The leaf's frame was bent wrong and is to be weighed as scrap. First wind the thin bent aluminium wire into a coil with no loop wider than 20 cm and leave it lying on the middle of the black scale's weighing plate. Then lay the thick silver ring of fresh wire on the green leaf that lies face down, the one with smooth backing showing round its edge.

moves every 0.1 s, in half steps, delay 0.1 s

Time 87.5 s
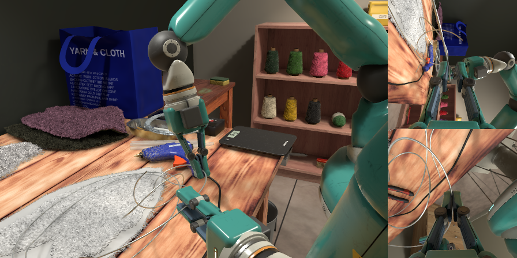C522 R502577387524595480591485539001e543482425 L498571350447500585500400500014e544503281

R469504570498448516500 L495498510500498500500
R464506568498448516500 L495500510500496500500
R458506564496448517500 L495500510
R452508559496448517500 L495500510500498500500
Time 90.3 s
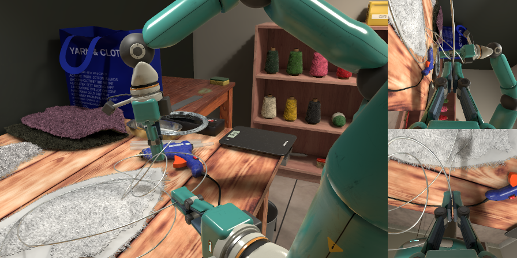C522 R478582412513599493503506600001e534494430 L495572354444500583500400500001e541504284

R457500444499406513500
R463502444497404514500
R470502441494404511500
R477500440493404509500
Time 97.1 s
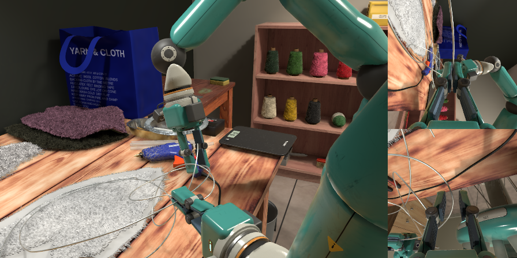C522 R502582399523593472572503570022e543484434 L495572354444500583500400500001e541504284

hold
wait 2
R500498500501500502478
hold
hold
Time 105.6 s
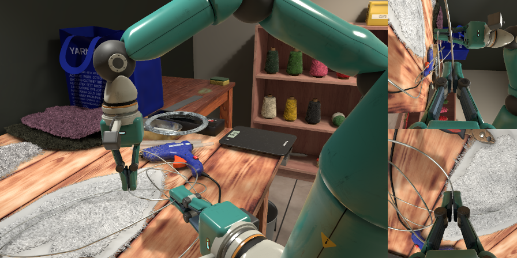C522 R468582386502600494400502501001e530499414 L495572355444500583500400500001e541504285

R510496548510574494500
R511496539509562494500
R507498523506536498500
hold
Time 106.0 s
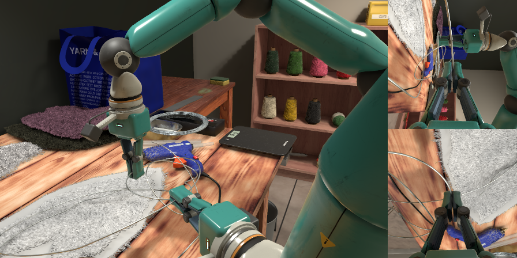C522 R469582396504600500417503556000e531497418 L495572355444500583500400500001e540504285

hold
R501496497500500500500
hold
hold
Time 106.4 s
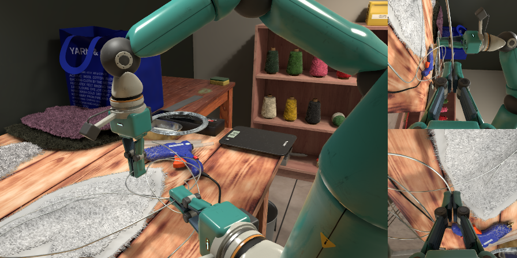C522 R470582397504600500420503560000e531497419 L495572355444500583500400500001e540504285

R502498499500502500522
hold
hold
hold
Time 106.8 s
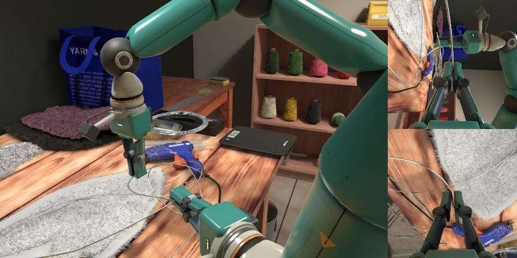C522 R470582397504600500421503561010e531497419 L495572355444500583500400500001e540504285

hold
hold
hold
hold
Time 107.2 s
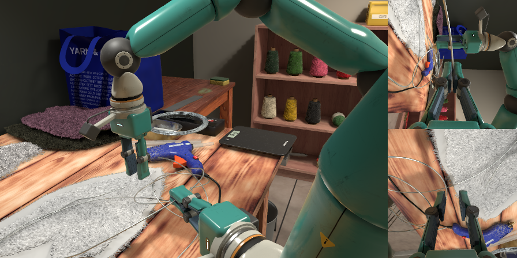C522 R470582397504600500421503561023e531497419 L495572355444500583500400500001e540504285

hold
hold
hold
hold
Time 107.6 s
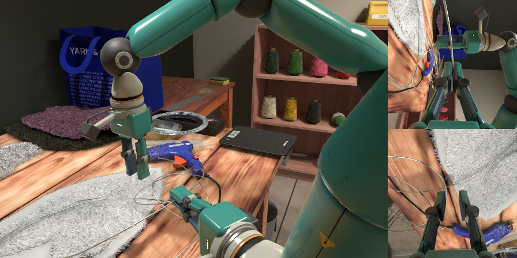C522 R470582397504600500421503561023e531497419 L495572355444500583500400500001e540504285

hold
hold
hold
hold
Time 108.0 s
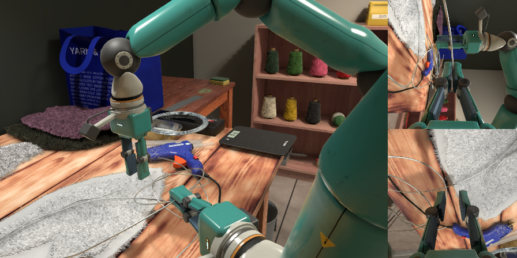C522 R470582397504600500421503561023e531497419 L495572355444500583500400500001e540504285

hold
hold
hold
hold
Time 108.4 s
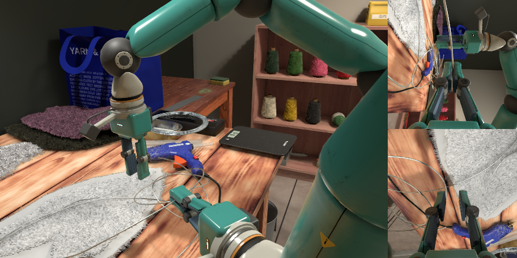C522 R470582397504600500421503561023e531497419 L495572355444500583500400500001e540504285

R498482505500500500510
R491464510
R486448514
R489442515499508498500
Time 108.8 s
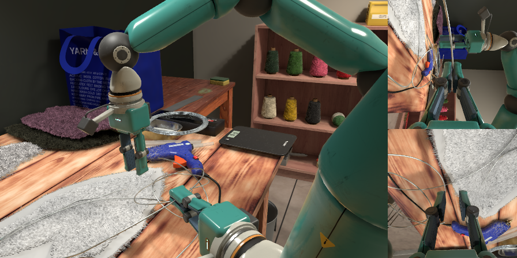C522 R469579398504600500421503561024e531497419 L495572355444500583500400500001e540504285

R510456505496544495500
R536476492495580493500
R550488485496598489500
R554490483497602486500
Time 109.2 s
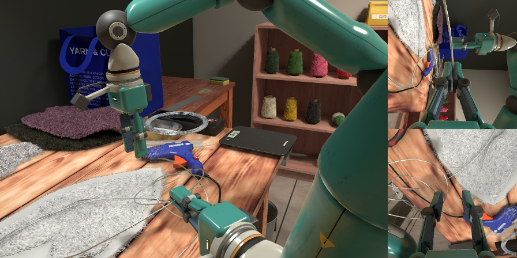C522 R469570399506600497437506577033e534493421 L495572355444500583500400500001e540504285

R552492484498602484500
R551492482499600481500
R552492484500600478500
R552490484502600478500
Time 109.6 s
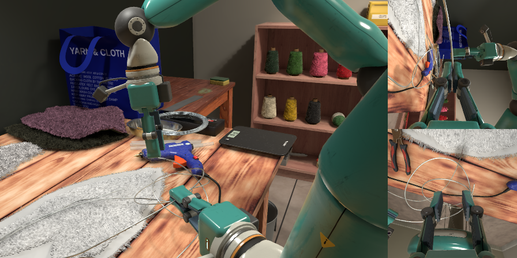C522 R480569395511599488509511599033e539486424 L495572355444500583500400500001e540504285

R552490484503600475500
R551492482504598473500
R553496481505596470500
R553504481506590472500
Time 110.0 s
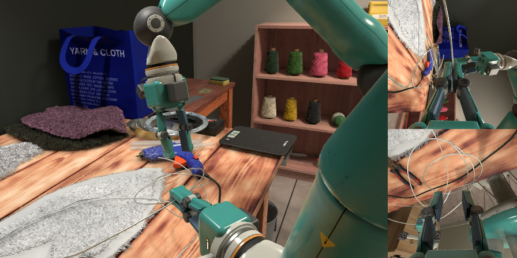C522 R493567391517596478582499558033e544481427 L495572355444500583500400500001e540504285

R546524480505566479500
R537542479503540486500
R526544483502518493500
R515534490499506498500
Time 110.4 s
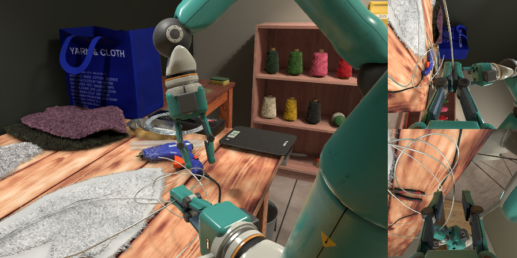C522 R503573387520594472598482510033e547479428 L495572355444500583500400500001e540504285

R507516495
hold
R502496499
hold
hold
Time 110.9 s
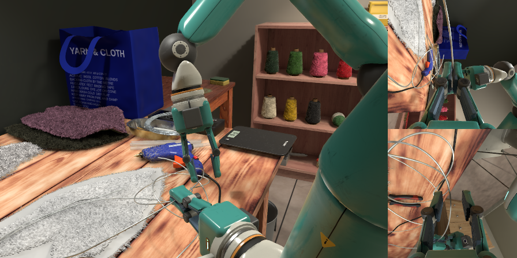C522 R505578385520594471598481508033e545480428 L495572355444500583500400500001e541504285

hold
R500498500500500500468
hold
hold
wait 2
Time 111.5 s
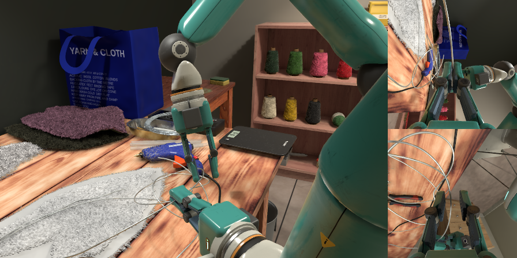C522 R505578385520594471598481508018e545480428 L495572355444500583500400500001e540504285

hold
hold
hold
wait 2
L500498500500500500513
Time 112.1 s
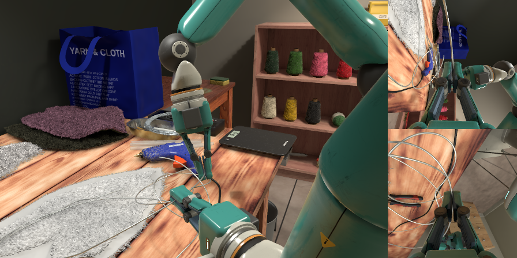C522 R505578385520594471598481507001e545480428 L495572355445500583500400500001e541504285

hold
hold
L503496501
hold
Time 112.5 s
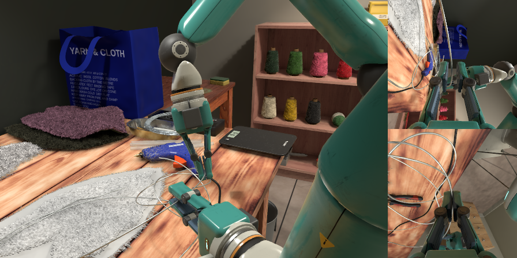C522 R505578385520594471598481508001e545480428 L494572355445500583500400500014e540505285

hold
hold
hold
R502498516500488500500 L502498499
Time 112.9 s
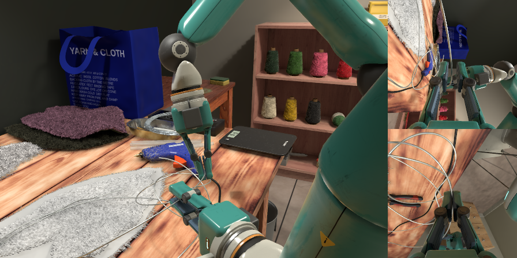C522 R505578385520594471598481508001e545480428 L495572355445500583500400500014e541504285

R501500536499476503500 L502498499499500503500
R500502556498464507500 L502498499
R500502571500452511500
R494502571503448512500 L503496497
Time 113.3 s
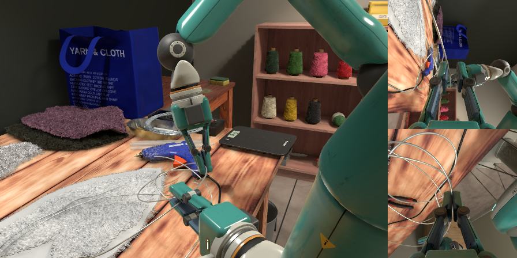C522 R505579394522594476595485529001e545481430 L495572355445500583501400500014e541505285

R485500566503450514500
R477502561501450514500 L503498497
R470502559500450517500 L503498497
R466502561500450517500 L503498497
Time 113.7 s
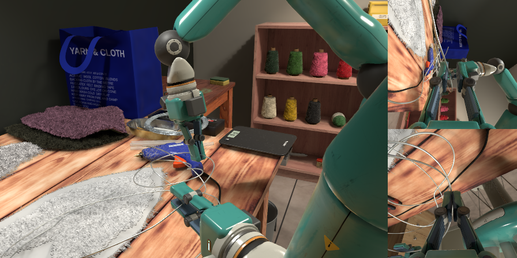C522 R502579407520597484581493559001e546482435 L495572354445500583501400500014e541504285

R467502563500450515500
R469504553498460512500 L502496499
R475504540497472508500 L502496499
R486500520500484504500
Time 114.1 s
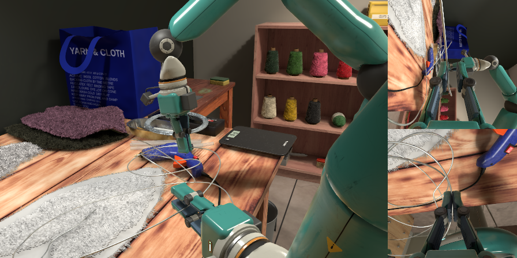C522 R493581421514598488554502584001e545484439 L495572354445500583501400500014e541504284

R496498506501494502500
hold
hold
hold
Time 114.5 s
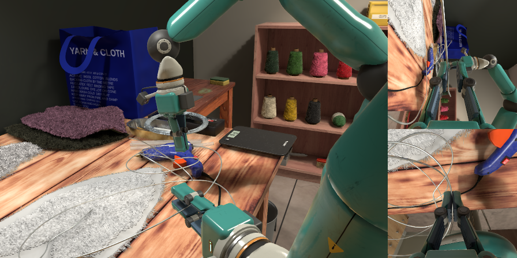C522 R492581423514598489550503587001e544485440 L496572354445500583501400500014e541504284

hold
R502496499
hold
hold
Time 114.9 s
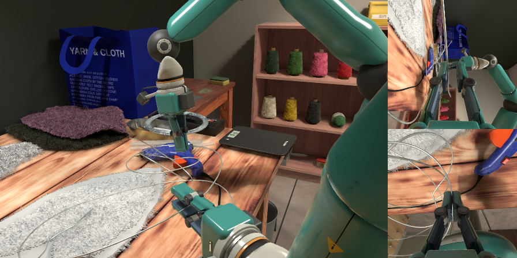C522 R492581423514598489550503587001e544485440 L495572354445500583501400500014e541504284

hold
hold
hold
hold
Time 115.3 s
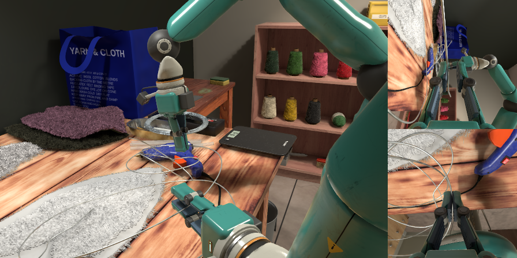C522 R492581423514598489550503587001e544485440 L495572354445500583501400500014e541504284

hold
hold
L510498487
L517498476501500497500
L512496482
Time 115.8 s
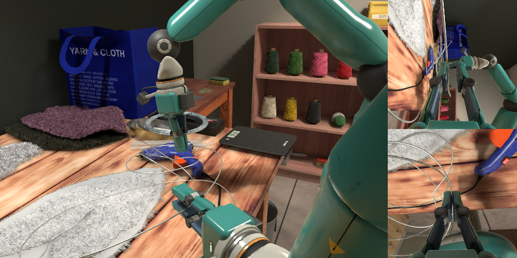C522 R492581423514598489550503587001e544485440 L496572353445500583501400500014e542504283

hold
L503498501
hold
hold
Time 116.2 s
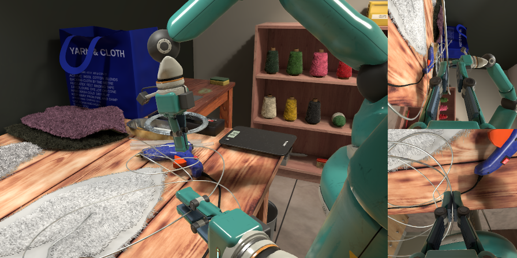C522 R492581423514598489550503587001e544485440 L498572351445500583500400500014e543504281

hold
hold
L506498489
L514498480499500503500
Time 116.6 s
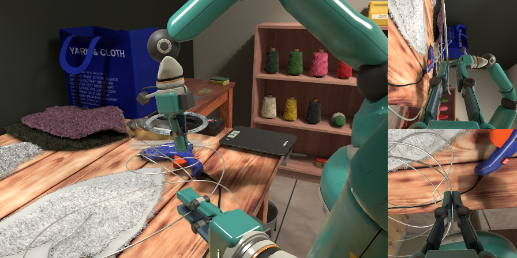C522 R492581423514598489550503587001e544485440 L498572351445500583499400500014e543504281

L511496485
hold
hold
hold
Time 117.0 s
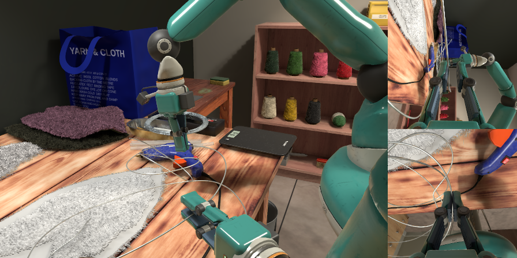C522 R492581423514598489550503587001e544485440 L500572348444500583501400500014e544504279

hold
hold
hold
hold
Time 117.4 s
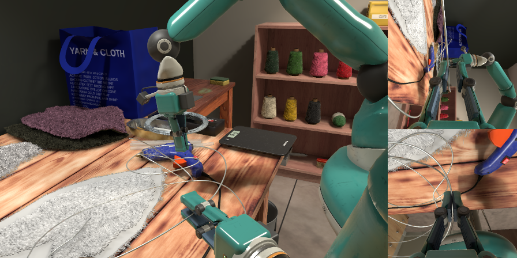C522 R492581423514598489550503587001e544485440 L499572348445500583501400500014e544504279

L502498499500500500486
hold
hold
hold
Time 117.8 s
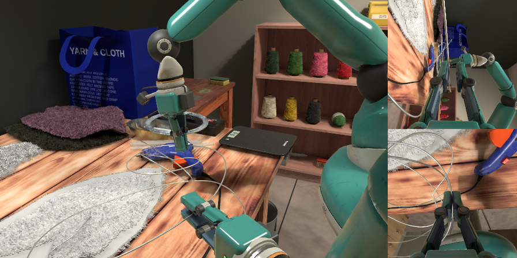C522 R492581423514598489550503587001e544485440 L499572348445500583500400500009e544504279

hold
hold
hold
hold
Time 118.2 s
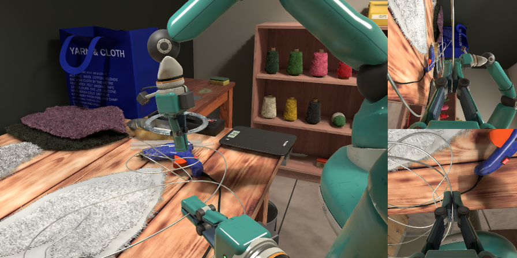C522 R492581423514598489550503587001e544485440 L500572348445500583500400500000e544504279

hold
R486500491499480503500
R466502479500458504500
R448504465500434506500
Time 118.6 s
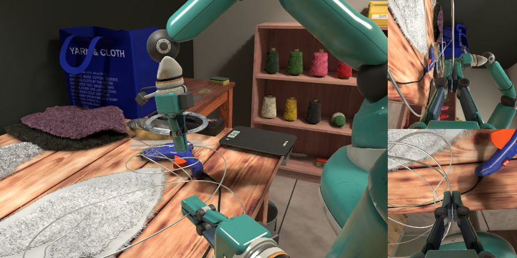C522 R492581423514598489548503588001e543486439 L500572348445500583500400500000e544504279

R434504453499414509500
R433504445499404509500
R440502440498402512500
R447502437495404515500
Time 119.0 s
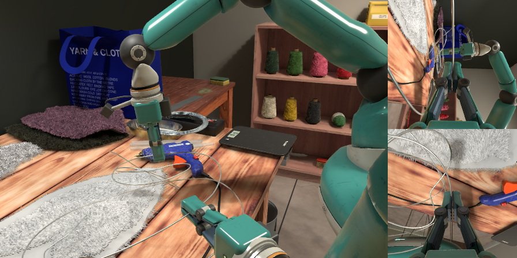C522 R479582414513599496496505600000e534494429 L499572348444500583500400500000e544504279

R454502432493404516500
R461502429492402514500
R470500428490402513500
R485498429488402509500
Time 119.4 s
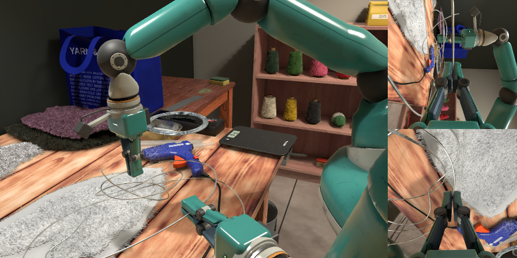C522 R467583397504600499424504565002e529500419 L499572348444500583501400500000e544504279

R502494428488402507500
R519492434488402507500
R534490439486402503500
R542486447487402501500
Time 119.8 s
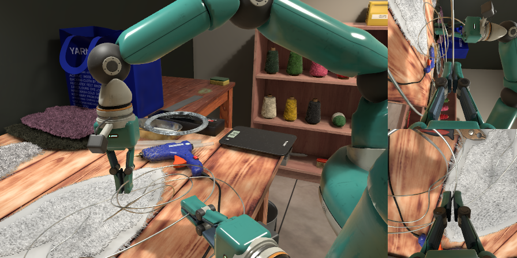C522 R465583383502600493400503506003e528502412 L499572348444500583501400500000e544504279

R546486454489402500500
R553486464491402499500
R556486474492400501500
R555486483489400504500
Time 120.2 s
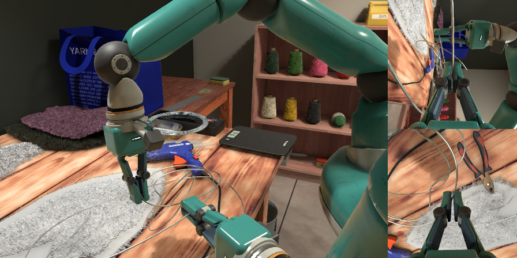C522 R476581372509599489427499431003e531498408 L499572348444500583501400500000e544504279

R554488490488406507500
R544490498490422506500
R531492503491444506500
R516496502494468502500
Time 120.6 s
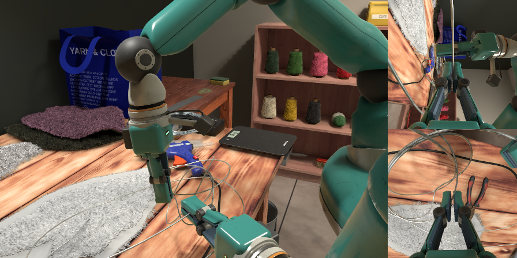C522 R486579369512599489480492402004e536490409 L499572348444500583501400500000e544504279

hold
hold
hold
hold
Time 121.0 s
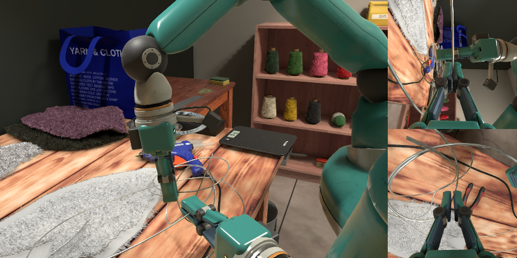C522 R489579369513598488499488401004e536489410 L499572348444500583500400500000e544504279

hold
hold
hold
R497496508505524496500
